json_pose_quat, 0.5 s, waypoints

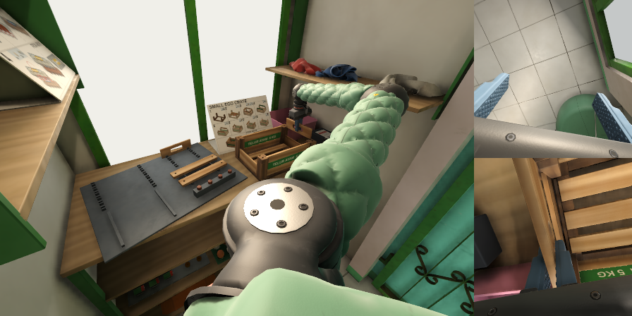R 69 -1181 158, -10 -3 -100, 67 74 -9, 8. L 456 466 51, 6 16 -98, 25 -96 -15, 110. Base. Head -72 34. Camera 80 -88 660, 26 -78 -56, -95 -31 0
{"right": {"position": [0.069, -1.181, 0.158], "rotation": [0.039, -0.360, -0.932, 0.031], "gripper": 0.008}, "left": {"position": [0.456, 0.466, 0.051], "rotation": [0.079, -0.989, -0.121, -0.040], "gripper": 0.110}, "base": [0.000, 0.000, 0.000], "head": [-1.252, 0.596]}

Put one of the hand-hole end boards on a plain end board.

{"right": {"position": [0.068, -1.180, 0.152], "rotation": [0.016, -0.361, -0.931, 0.041], "gripper": 0.000}}
